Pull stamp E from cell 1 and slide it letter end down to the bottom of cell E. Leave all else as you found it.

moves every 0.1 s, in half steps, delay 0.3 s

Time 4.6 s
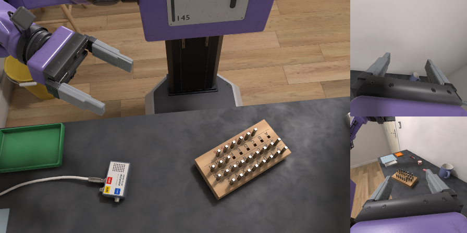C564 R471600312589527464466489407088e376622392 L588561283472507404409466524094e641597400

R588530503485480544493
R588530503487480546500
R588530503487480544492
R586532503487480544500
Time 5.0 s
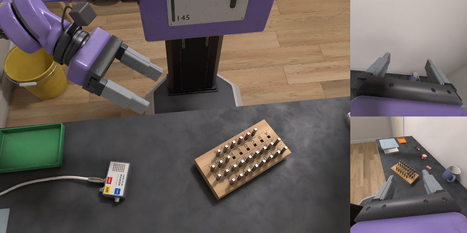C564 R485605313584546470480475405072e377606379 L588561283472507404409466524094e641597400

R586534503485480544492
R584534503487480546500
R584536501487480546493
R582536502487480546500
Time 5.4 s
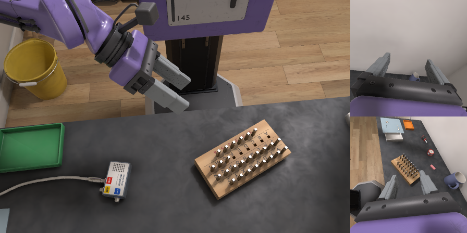C564 R498609313573563475498466406057e385588366 L588561283472507404409466524094e641597400

R582540502489480544492
R580542504491480544500
R578544502493482546486
R574548504495482546500
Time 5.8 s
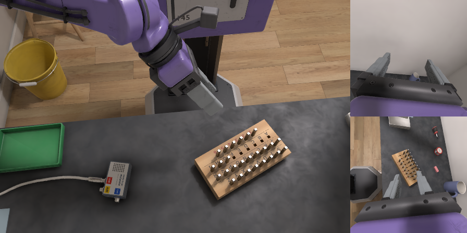C564 R511615313558578478517461410042e401572356 L588561283472507404409466524094e641597400

R572552504499482548500
R568558506507484546500
R562564506515488546500
R550570506521492543500
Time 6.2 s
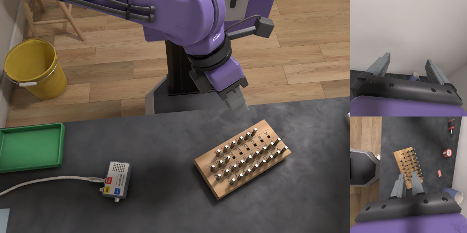C564 R523622314539590479536465414020e422562349 L588561283472507404409466524094e641597400

R540576509525494539500
R526572507525496533500
R514564506521498523500
R506548504512500516500
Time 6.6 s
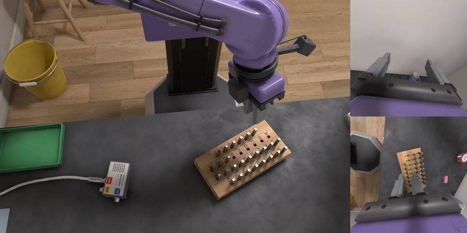C564 R533631314517598487549481415020e445561343 L589561283472507404409466524094e641597400

R502532504
hold
hold
R500502500
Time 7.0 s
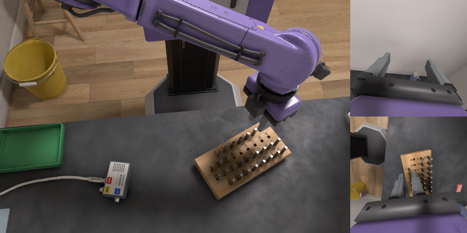C564 R537641315501600499552499415020e458566340 L589561283472507404409466524094e641597400

hold
hold
hold
R500506496
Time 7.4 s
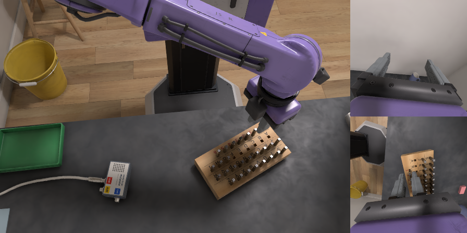C564 R537644316500600500552500415020e459567339 L588561283472507404409466524094e641597400

R500516494
R500528494
R500538496
R500542498
R500540498
R500530498
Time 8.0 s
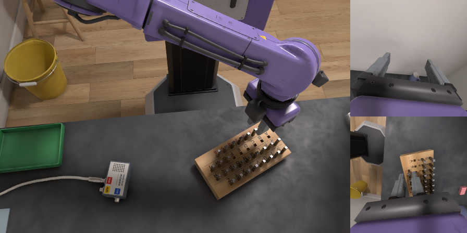C564 R537645315500600500552500415020e460568339 L588561283472507404409466524094e641597400

R500520500
hold
hold
hold
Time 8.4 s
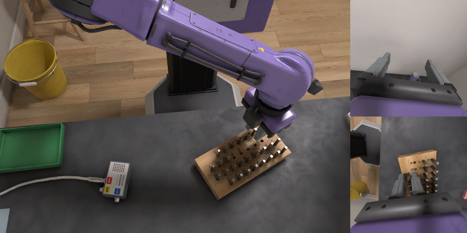C564 R537651314500600500552500415020e460570337 L588561283472507404409466524094e641597400

R500500500500500500480
hold
hold
hold
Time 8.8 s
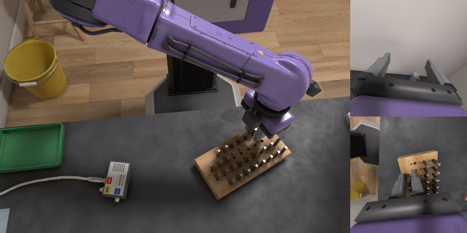C564 R537653315500600500552500415020e461571336 L588561283472507404409466524094e641597400

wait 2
R500492500
R500482500
R500470500
R498462500e496482512
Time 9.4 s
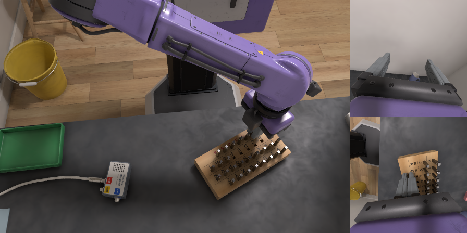C564 R537653315500600500552500415005e461571336 L588561283472507404409466524094e641597400

R498460500e496480514
R500460498
R500468486
R499476472
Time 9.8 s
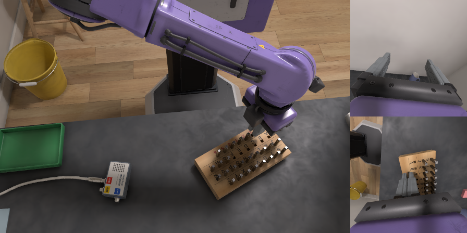C564 R537649315500600500552500415005e460569337 L588561283472507404409466524094e641597400

R487484458
R474492449
R463498451
R457502457
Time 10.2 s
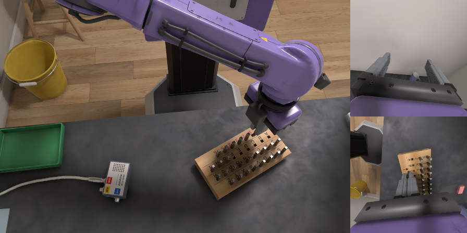C564 R537644312500600500552500415005e460567339 L588561283472507404409466524094e641597400

R463506471500502500500
R473510481
R486512490
R494514496
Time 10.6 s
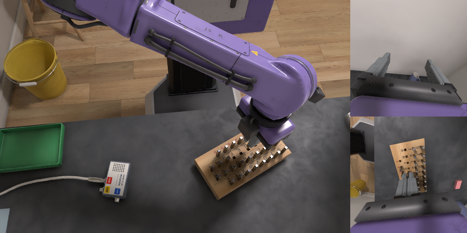C564 R532643305500600500552500415005e457568337 L588561283472507404409466524094e641597400

hold
R498508500
hold
hold
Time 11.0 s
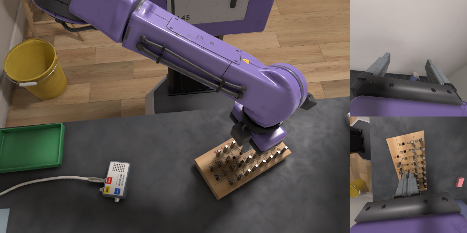C564 R529645303500600500551500414005e455569337 L589561283472507404409466524094e641597400

R500500500
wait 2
R502500500
R502502500
R502508500
R500512500
R500518500
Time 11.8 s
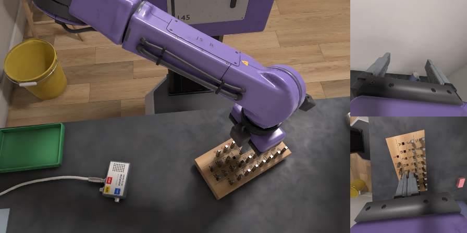C564 R529646303500600500551500414005e455569336 L588561283472507404409466524094e641597400

R500524500
R500526502
R500528502
R500524500
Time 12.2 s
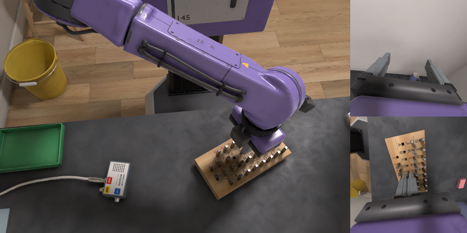C564 R529647303500600500551500414005e455570336 L588561283472507404409466524094e641597400

R498520500
hold
R498508500
R500504500
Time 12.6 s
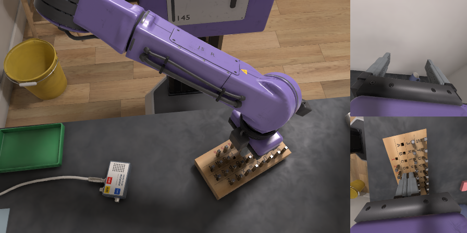C564 R529651303500600500551500414005e456572335 L588561283472507404409466524094e641597400

hold
hold
hold
R500500500500500500510
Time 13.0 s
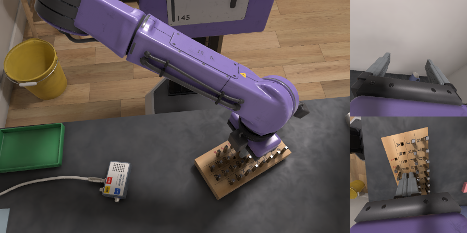C564 R529653303500600500551500414005e455572334 L588561283472507404409466524094e641597400

R500500500500500500507
hold
hold
R500498500
R500492500
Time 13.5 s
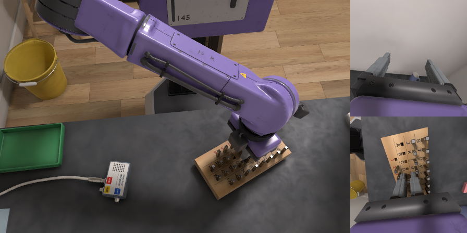C564 R529653303500600500551500414014e456573334 L588561283472507404409466524094e641597400

R500484500
R500470500
R498460500e498480514
R498456502
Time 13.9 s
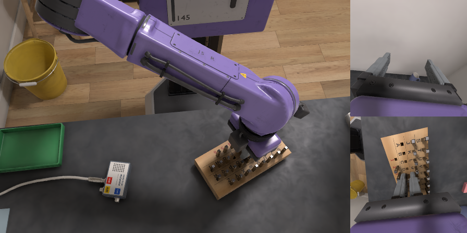C564 R529653303500600500551500414012e456572334 L588561283472507404409466524094e641597400

R498452502500500498500
R496438506494500494500
R490420510488500488533
R481408521477500481500
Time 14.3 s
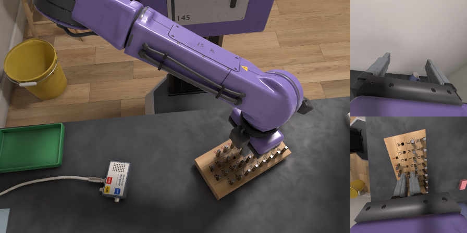C564 R529648303500600500551500414012e455570336 L588561283472507404409466524094e641598400

R471404531469500473540
R459412545465500469533
R454424551463500467537e374458570
R459446549469500473500
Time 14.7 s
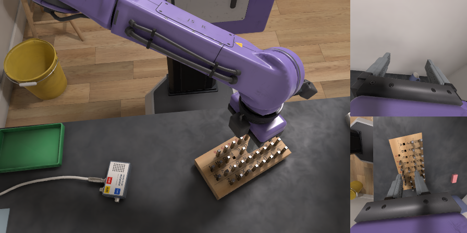C564 R528637304505600495551493414045e450565340 L589561283472507404409466524094e641598400

R469466539479500481500
R483484525490500488500
R492492510
hold
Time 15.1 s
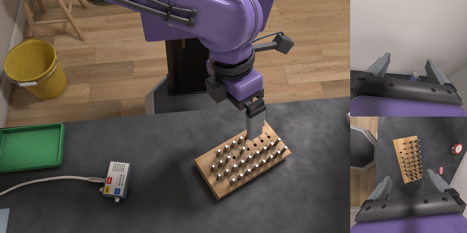C564 R522625311521595476548468418094e431558349 L588561283472507404409466524094e641598400

hold
hold
hold
hold
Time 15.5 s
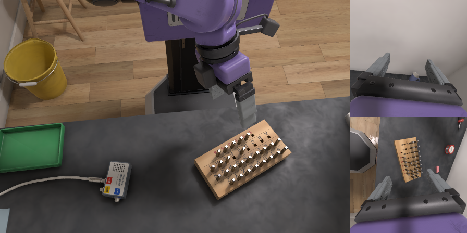C564 R520623314526592471546462420094e426557352 L589561283472507404409466524094e641598400

hold
hold
hold
hold
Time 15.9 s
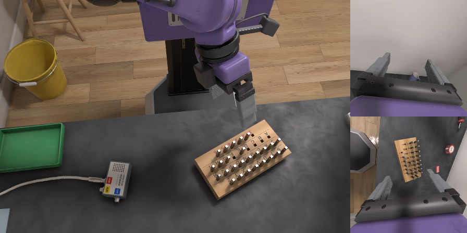C564 R519622314526592471546462420094e426557352 L588561283472507404409466524094e641598400

hold
hold
hold
hold
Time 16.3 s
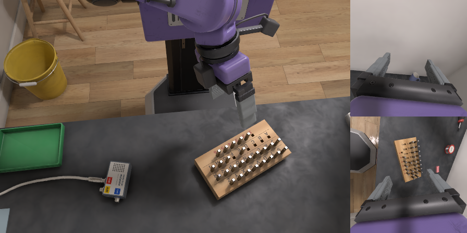C564 R519623314526592471546462420094e426557352 L588561283472507404409466524094e641597400

done
